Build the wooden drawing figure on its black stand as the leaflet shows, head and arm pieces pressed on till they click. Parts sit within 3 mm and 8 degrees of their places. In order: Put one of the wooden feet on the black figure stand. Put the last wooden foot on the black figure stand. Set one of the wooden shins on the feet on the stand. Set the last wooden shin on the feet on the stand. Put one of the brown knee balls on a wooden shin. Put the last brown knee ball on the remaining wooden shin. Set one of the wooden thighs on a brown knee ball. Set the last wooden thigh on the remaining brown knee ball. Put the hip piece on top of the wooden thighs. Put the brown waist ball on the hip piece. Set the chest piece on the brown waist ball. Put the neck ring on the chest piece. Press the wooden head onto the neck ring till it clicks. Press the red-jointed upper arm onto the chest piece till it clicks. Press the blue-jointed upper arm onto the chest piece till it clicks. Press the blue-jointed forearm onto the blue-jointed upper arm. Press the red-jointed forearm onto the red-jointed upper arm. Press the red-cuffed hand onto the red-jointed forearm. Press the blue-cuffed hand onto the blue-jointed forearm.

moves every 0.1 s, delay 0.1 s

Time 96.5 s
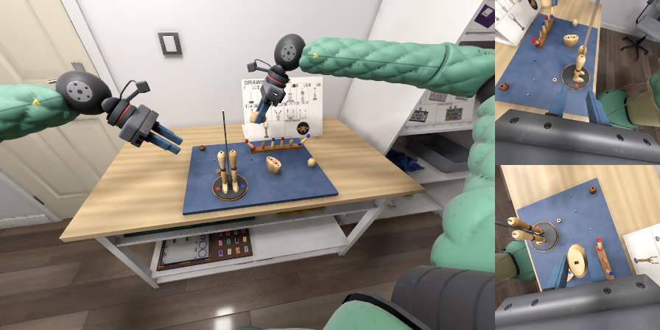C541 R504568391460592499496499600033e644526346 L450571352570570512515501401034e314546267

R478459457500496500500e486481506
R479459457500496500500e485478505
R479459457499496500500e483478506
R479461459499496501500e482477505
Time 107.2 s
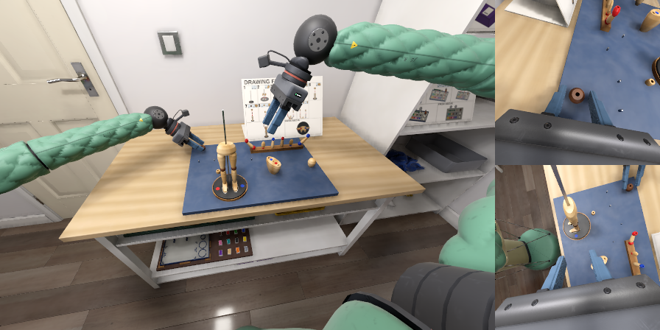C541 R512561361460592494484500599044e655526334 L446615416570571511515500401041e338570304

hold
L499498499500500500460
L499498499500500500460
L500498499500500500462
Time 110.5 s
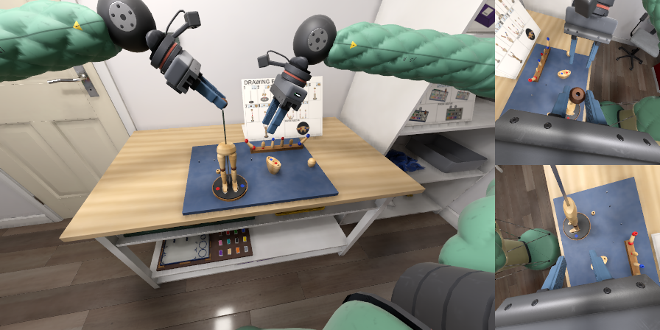C541 R512561362460592494484500599044e655526335 L483541357570570511515500401028e334524295

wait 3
L500499498
L500500498
L500501498
L500502498
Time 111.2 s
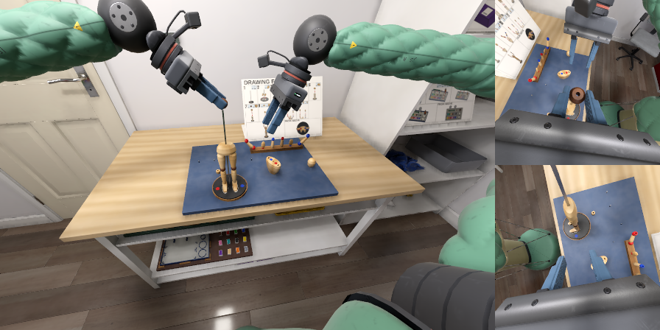C541 R512561362460592494484500599044e655526335 L483542357570570511515500401028e334524295

L500502499
L499502499
L499503498
L499503498
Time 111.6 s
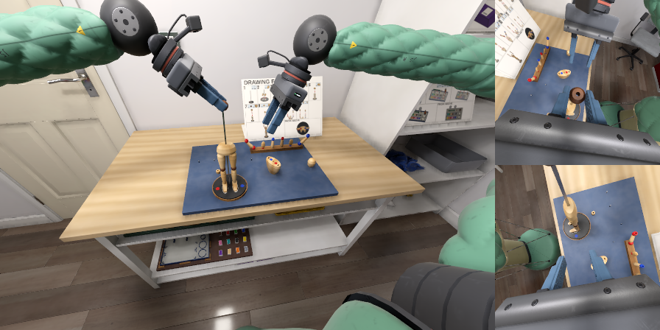C541 R512561362460592494484500599044e655526335 L483543357570570511515500401028e334525295

hold
L500500499
hold
hold
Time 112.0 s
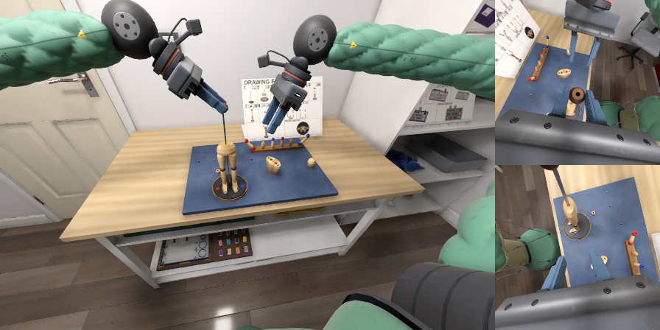C541 R512561362460592494484500599044e655526335 L483544357571570511515500401028e333526295

hold
L499505498
L499513498e499506501
L499521499
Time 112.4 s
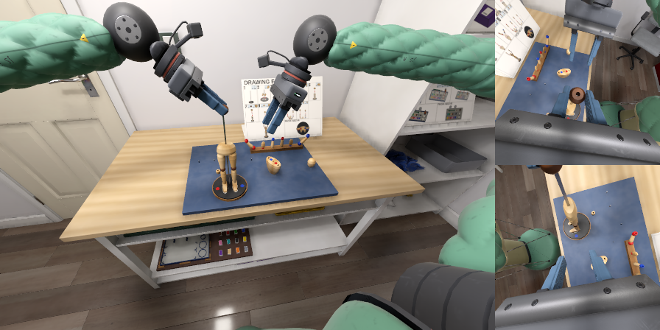C541 R512561362460592494484500599044e655526335 L483546357570570511515500401028e333526295

L499525499
L499527499
L498527498
L499527498
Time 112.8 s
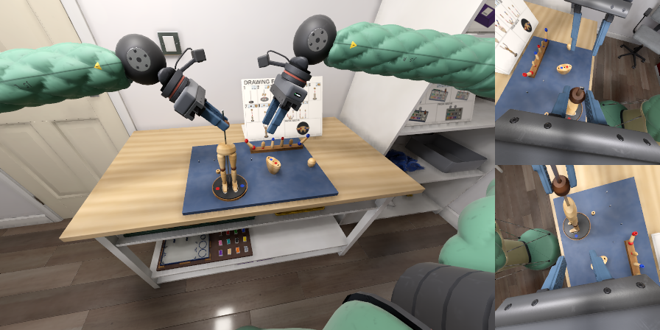C541 R512561362460592494484500599044e655526335 L483558357571570511515500401028e332530295

L499524499
L499519499e501509503
L499512499e501504502
L500504498e500505502
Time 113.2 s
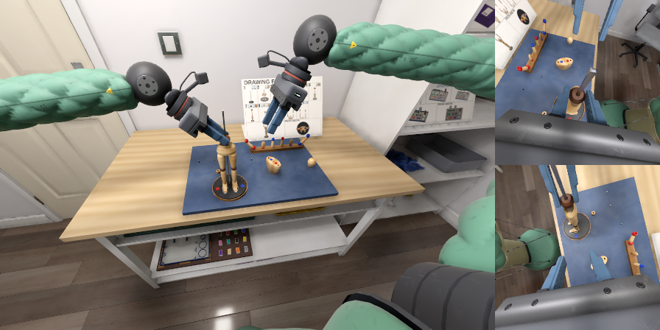C541 R512561362460592494484500599044e655526335 L483568357571570511515500401028e331536296

hold
hold
L499499499500500500511
hold
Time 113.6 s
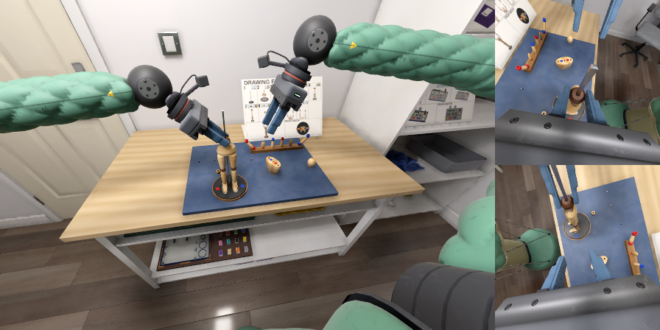C541 R512561362460592494484500599044e655526335 L483569357571570511515500401028e331536296

hold
hold
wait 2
R500501500500496501500 L495494498
R500504502500491501503 L489488497
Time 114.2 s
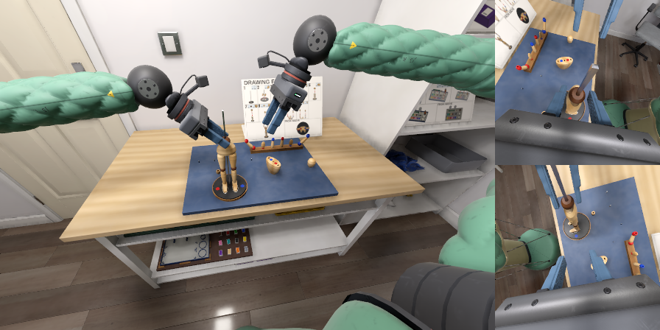C541 R512561362460591493484500599044e655526335 L483569357570570511515500401039e331536296

R500508504499482501500 L479480495
R500512507499474502500 L469474494
R501516508499468503500e488510516 L460477492
R502518509498464503500e484509520 L456481492
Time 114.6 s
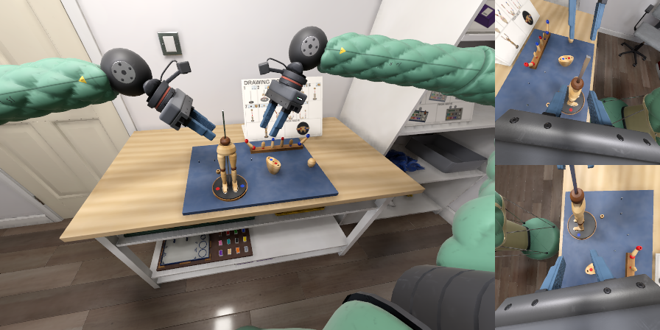C541 R512566365462590480454500589047e653529338 L472560356571570511515500401039e326536288

R502518510498464503500e480509523 L460487492
R504518511497464502504e477509525 L469490494
R505518511497463502500e473509527 L480494496
R505519512497462502505e470508528 L487495497
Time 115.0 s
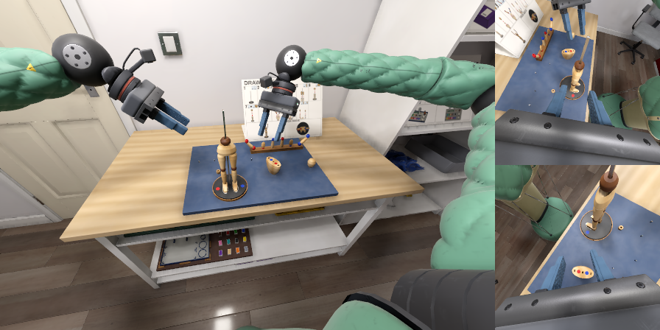C541 R514575370475588458414500551049e647533346 L456555353571570511515500401039e318538275

R505519512497462501500e468506528
R506517512497464500500
R506517513497463500500
R506519513497463499503e466508525
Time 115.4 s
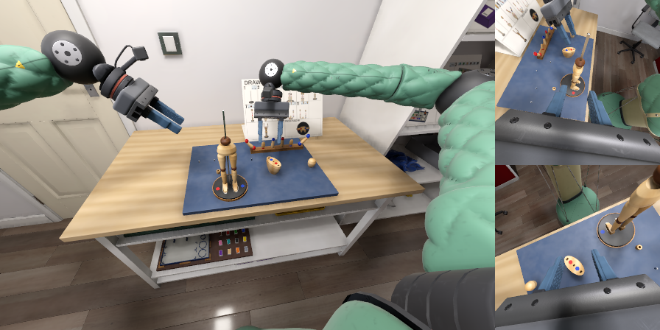C541 R517583376501585447400500497052e635536356 L454555353571570511515500401039e317538272

R506520512498465499500e467498521
R507520510498468499500e471483515
R508523503499478499500e479482509
R508524496500488499500e490496505
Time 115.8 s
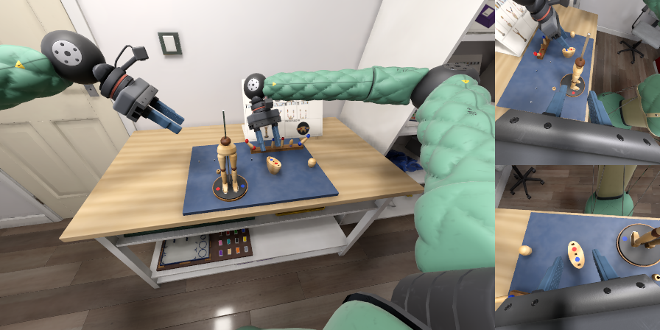C541 R520593380528582450414499450055e623534364 L454555352571570511515500401039e317538271

R507519494500494499500
R504512496
R502505497
hold
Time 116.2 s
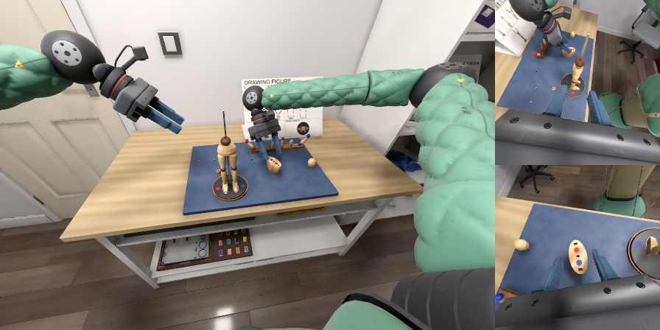C541 R522601379533581452418500443055e622534365 L454555352571570511515500401039e317538272

hold
hold
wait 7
R502504498
R503509497
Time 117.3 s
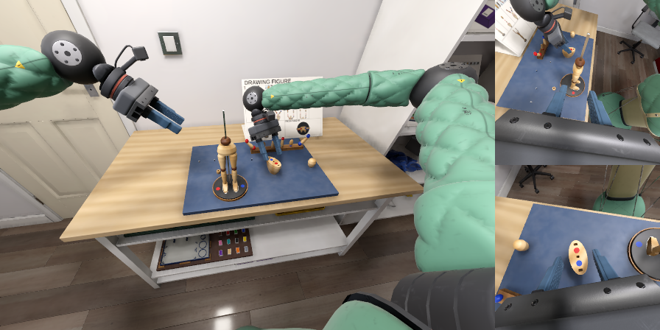C541 R522601379533582452418500443055e622534364 L454555352571570511515500401039e317538272

R503513496501500500500
R503515496
R502513496
R501508497
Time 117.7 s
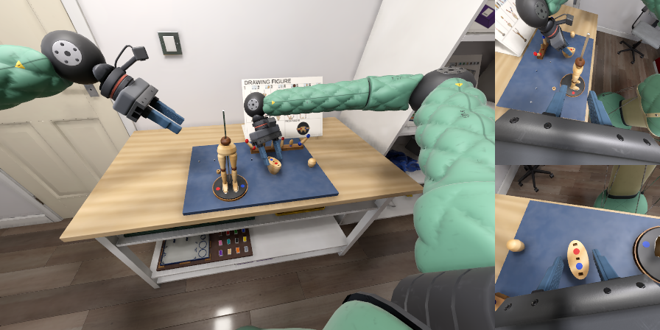C541 R523606377533582453418500443055e623537364 L454555352571570511515500401039e317538272

R501503498e495502503
Re497499502
hold
R500498499500500500460
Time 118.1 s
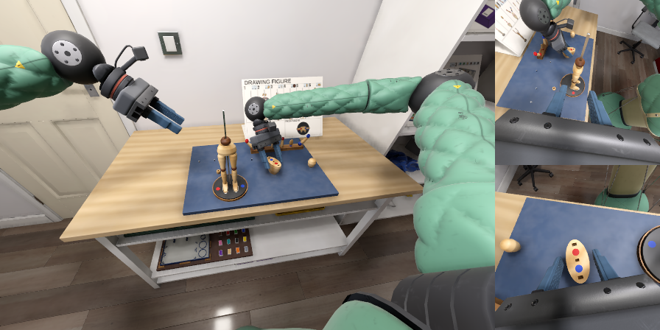C541 R524609377533582453418500443055e624538364 L454555352571570511515500401039e317538272

R500498499500500500460
R500499499500500500460
R500499499500500500463
hold
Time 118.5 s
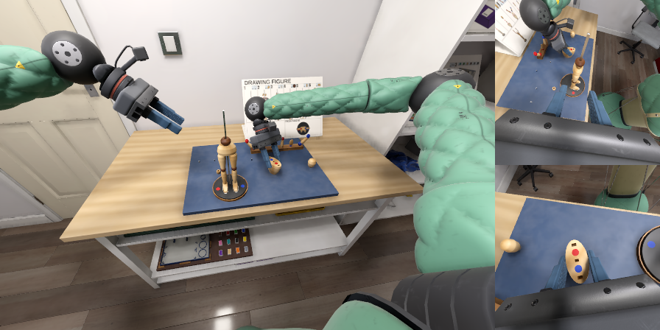C541 R524609377533582453418500443037e624538364 L454555352571570511515500401039e317538272

hold
R500492499
R500483499
R497468497500505500500
R492456493500512500500e502484496
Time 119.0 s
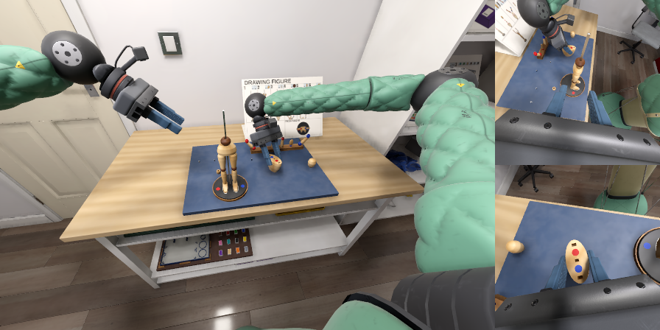C541 R524604377532582453417500444037e624536364 L454555352571570511515500401039e317538271

R486451489500522500500e504482494
R479451485500532500500e507484492
R476452484500537500500e509484490
R476453484500538500500e513484487
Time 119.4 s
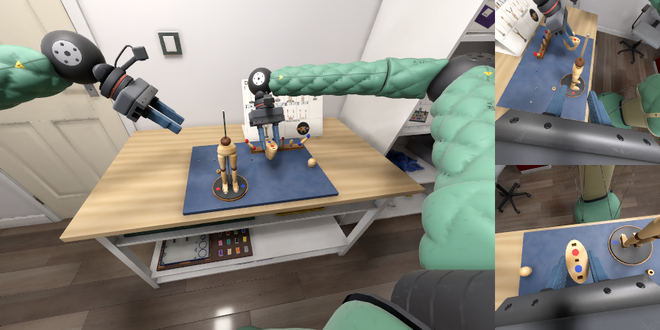C541 R517584372513582445402501478037e628529360 L454555352571570511515500401039e317538272

R476453485500538501500e514486486
R476453485499538501500e513484485
R476453486499538501500e513483484
R476454487500538500500e512483484
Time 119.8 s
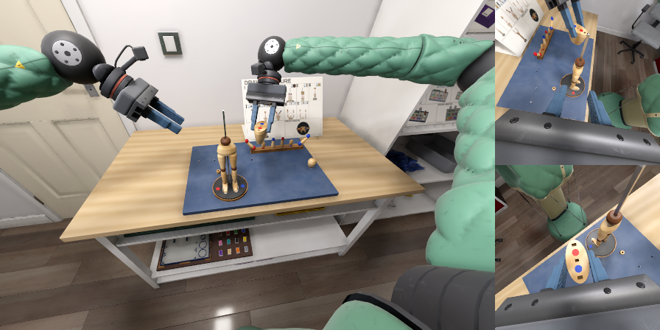C541 R506564366481582447406500535037e635521353 L454555352571570511515500401039e317538272

R476453488500538500500e510480484
R476452488500538501500e510477482
R477454489500537501500e506474482
R478456490500536501500e501471483
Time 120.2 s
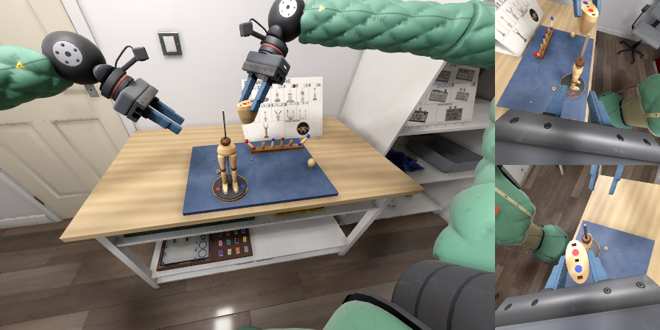C541 R496544361455582465440500580037e640511344 L454555353571570511515500401039e317538272

R478462491500532501500e496469486
R478473491500527500500
R478491493500517500500
R480504495500508501500
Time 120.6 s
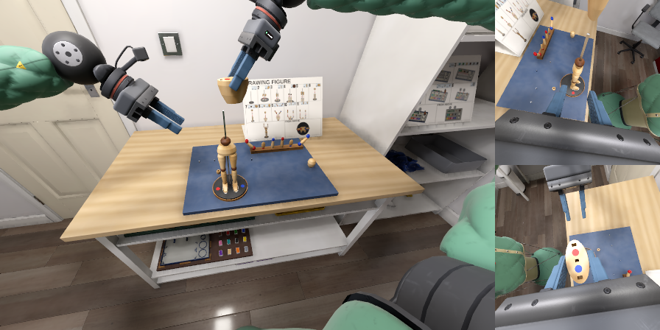C541 R486531358444582488480501598037e640498337 L454555353571570511515500401039e317538272

R485509497500503500500
R491508497
hold
R500500498
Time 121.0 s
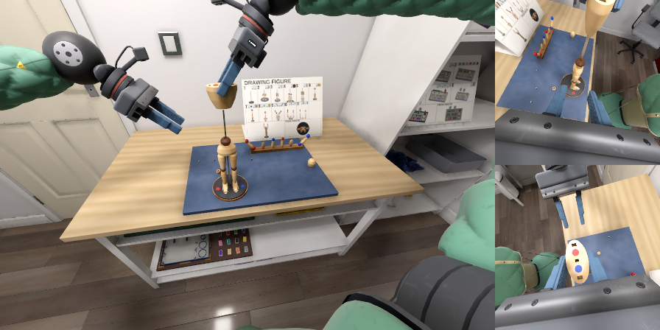C541 R481535357444582491484501599037e636494338 L454555353571570511515500401039e317538272

hold
hold
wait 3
R500498499500500501500
hold
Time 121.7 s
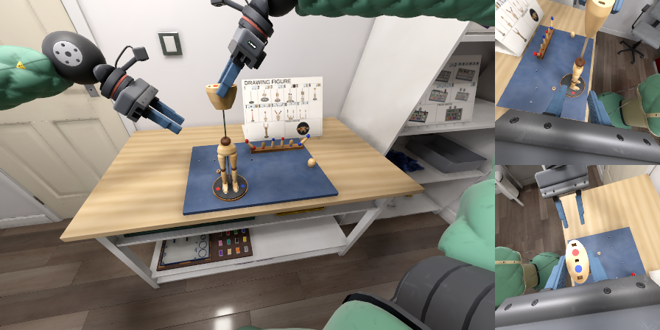C541 R481535357444582491484501599037e635494339 L454555353571570511515500401039e317538272

R500499500
R499500499
R499501499
R500502499
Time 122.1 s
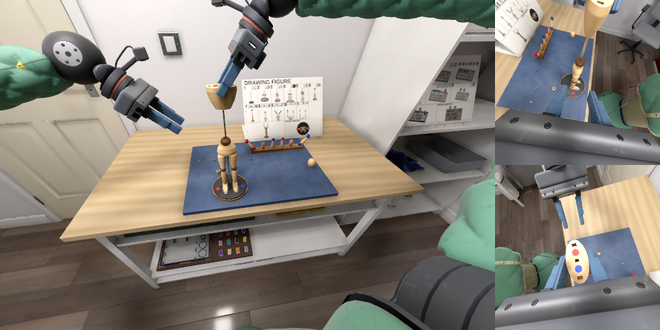C541 R480535357443582491484501599037e636495339 L454555353571570511515500401039e317538272

R500502499
R500502499
R500502498
R500503498e497500502
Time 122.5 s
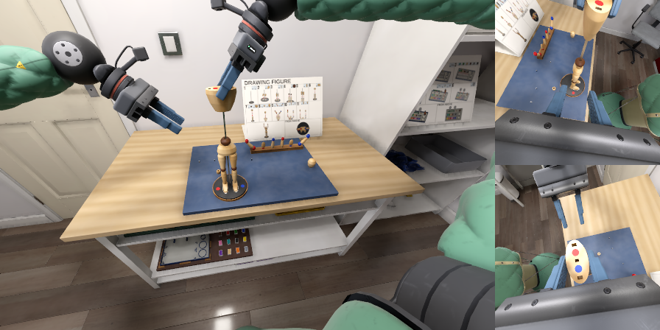C541 R480536357443582491484501599037e636495339 L454555353571570511515500401039e317538272

hold
R500499499
hold
hold
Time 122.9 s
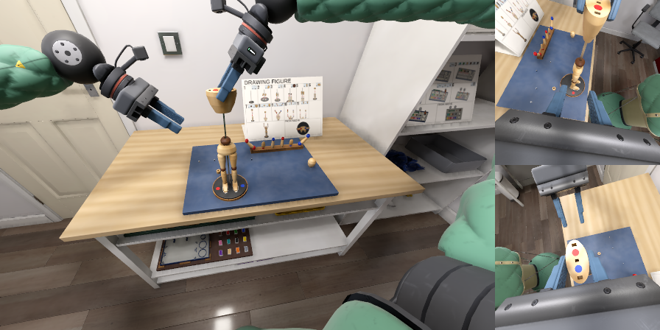C541 R480537357443582491484501599037e636494339 L454555353571570511515500401039e317538272

R500504499
R500510498
R500516498
R500520499
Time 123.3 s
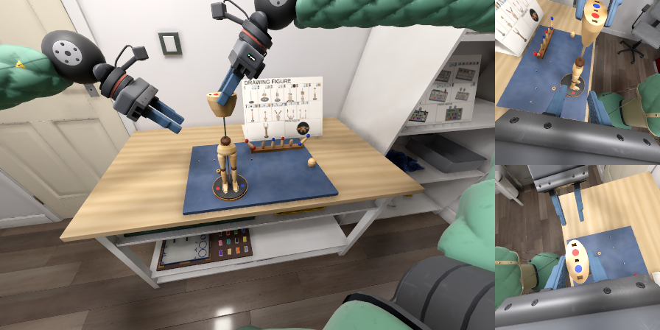C541 R480540357443582491484500599037e636495339 L454555353571570511515500401039e317538272

R500523499e497506507
R500522499
R500521498
R500519499
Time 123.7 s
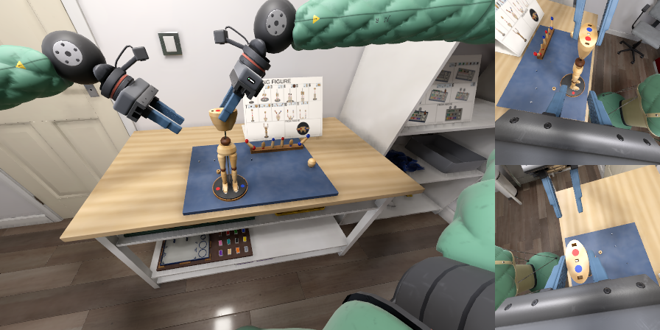C541 R480551357443582491484501599037e636498341 L454555353571570511515500401039e317538272

R500514499
R500508498
R500503498
hold
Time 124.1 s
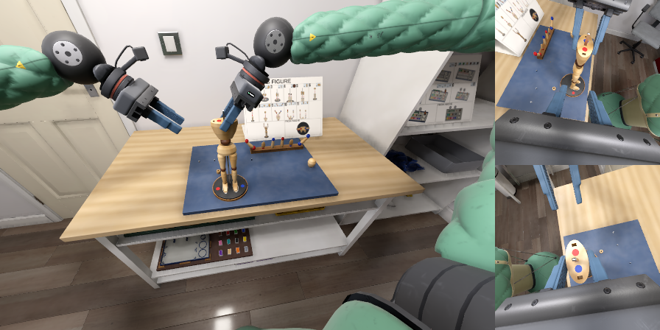C541 R480556357443582491484501599037e636500342 L454555353571570511515500401039e317538272

hold
R500499499
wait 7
R500499499500500500511
hold
hold
hold
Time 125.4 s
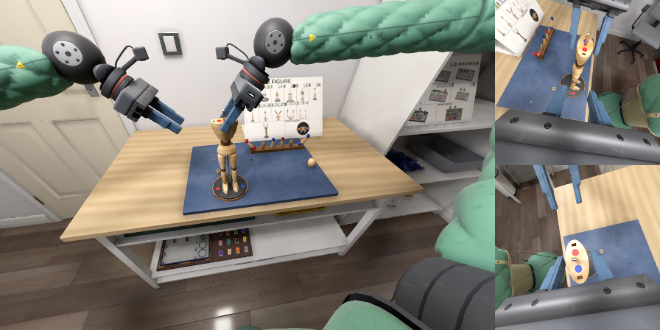C541 R480557357443582490484501599048e636501343 L454555353571570511515500401039e317538272

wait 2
R505494500 L502505502501500501500
R512488501 L503513506500500502497
R522479502 L506525512499499503500
R531473503 L508535518499499504497
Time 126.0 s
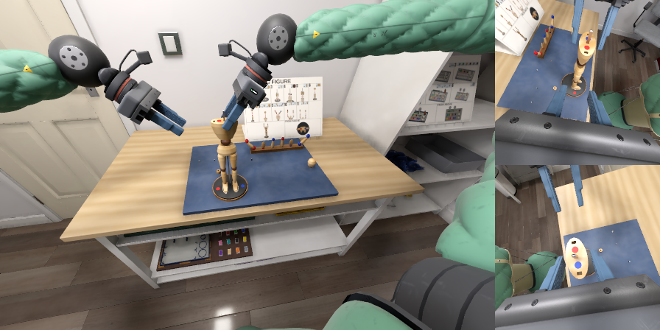C541 R483554357443582491484501599048e638502341 L455558354570571511515500401037e318539274

R541474505e530515478 L510545523500500506500e513511527
R546478506 L510550526500500506500e516512530
R543483505 L511552527499500506500e518512532
R534489504 L510551526499500506497
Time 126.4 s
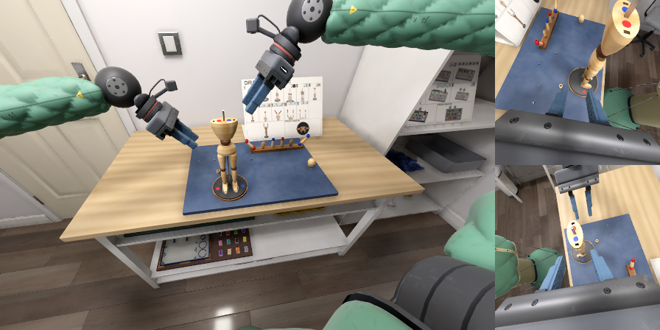C541 R499544360443582491485500599048e652508331 L459577364564576510515500401034e322543284

R522493503 L510548523500499506500
R512495501 L510545519500499505500
R505497499 L510537512
L510528506e511512515
